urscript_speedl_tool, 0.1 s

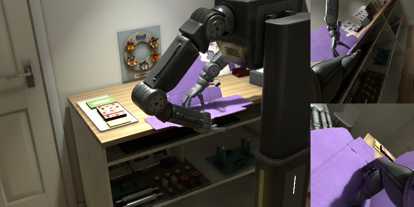R 142 744 1636, -1 100 0, -94 -1 -34, 76, tips 13 -6 104, 18 84 106, 4 82 104, -11 84 102, -24 83 88. L 173 787 1397, 4 97 22, -17 22 -96, 24, tips 47 -87 63, 23 -122 80, 4 -125 91, -14 -120 83, -33 -102 73. Base. Camera 1597, -3 40 92, 100 7 0

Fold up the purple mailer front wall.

speedl(in_tool([0.000, 0.000, 0.000, 0.00, 0.00, 0.00]), a=5) # right
rq_move(4) # right
set_thumb([0.000, 0.000, 0.000]) # right
set_index([-0.006, 0.019, -0.018]) # right
set_middle([0.000, 0.000, 0.000]) # right
set_ring([0.000, 0.000, 0.000]) # right
set_little([0.000, 0.000, 0.000]) # right
speedl(in_tool([-0.041, -0.083, -0.094, 0.00, 0.00, 0.00]), a=5) # left
rq_move(176) # left
set_thumb([0.000, 0.000, 0.000]) # left
set_index([0.000, 0.000, 0.000]) # left
set_middle([0.000, 0.000, 0.000]) # left
set_ring([0.000, 0.000, 0.000]) # left
set_little([0.005, 0.011, 0.005]) # left
set_base([0.000, 0.000, 0.00])
